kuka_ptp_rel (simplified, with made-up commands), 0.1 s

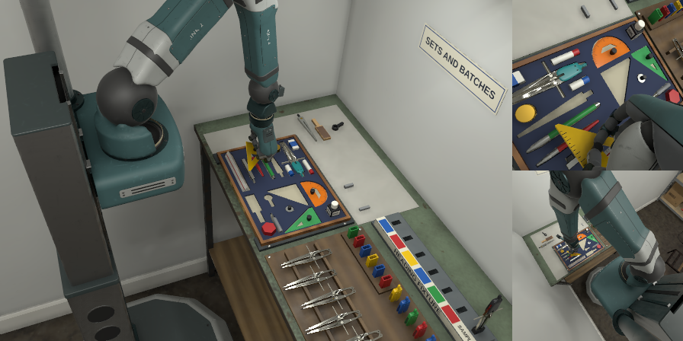R joints -21 49 122 11 96, 405 166 905, -18 57 -80, 18 -78 -60, 2, tips 18 34 106, 19 58 108, 6 45 63. Torso joints 808. Base. Camera -34 -840 1893, 29 66 -70, 93 -38 3

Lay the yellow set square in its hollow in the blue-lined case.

PTP_REL {A1 1.92, A2 0.98, A3 -3.01, A4 6.10, A5 6.54}
GRIP(0.0)
